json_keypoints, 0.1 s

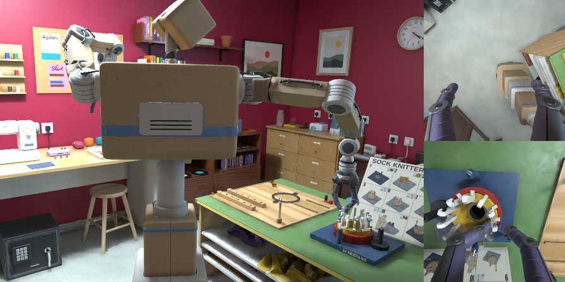R -15 -648 899, 0 0 -100, 86 51 0, 7, tips 0 -13 146, 0 11 146. L 453 279 1205, 0 0 -100, 0 -100 0, 126, tips 0 75 146, 0 -74 147. Base. Camera -1189 4 1380, 97 -12 -19, -12 -99 2
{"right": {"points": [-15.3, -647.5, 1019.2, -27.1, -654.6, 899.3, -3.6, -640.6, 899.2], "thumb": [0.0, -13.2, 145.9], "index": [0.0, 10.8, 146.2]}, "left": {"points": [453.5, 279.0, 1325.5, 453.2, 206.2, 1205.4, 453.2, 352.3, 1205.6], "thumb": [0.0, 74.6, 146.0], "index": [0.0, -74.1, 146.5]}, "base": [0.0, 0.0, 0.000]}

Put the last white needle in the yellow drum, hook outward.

{"right": {"points": [-14.9, -647.5, 1014.6, -23.3, -652.8, 894.6, -6.2, -642.5, 894.6], "thumb": [0.0, -0.5, 140.7], "index": [0.0, -8.2, 137.1]}, "left": {"points": [453.1, 279.2, 1325.5, 452.9, 206.4, 1205.4, 452.9, 352.5, 1205.6]}}
